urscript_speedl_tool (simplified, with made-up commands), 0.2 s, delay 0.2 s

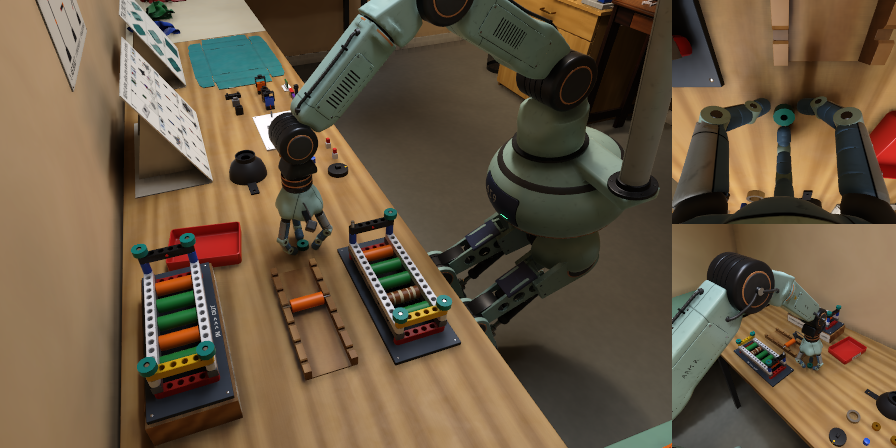R -90 673 758, 0 100 0, -98 0 20, 36, tips 0 -26 146, 22 13 146, -22 13 146. Base. Camera 683, -2 64 77, 100 3 0

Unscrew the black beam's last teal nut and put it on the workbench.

speedl(in_tool([0.000, 0.000, -0.044, 0.00, 0.00, 0.00]), a=5)
rq_move(179)
set_thumb([0.000, -0.010, 0.005])
set_index([0.006, 0.006, 0.000])
set_middle([-0.006, 0.003, 0.000])
set_base([0.000, 0.000, 0.00])
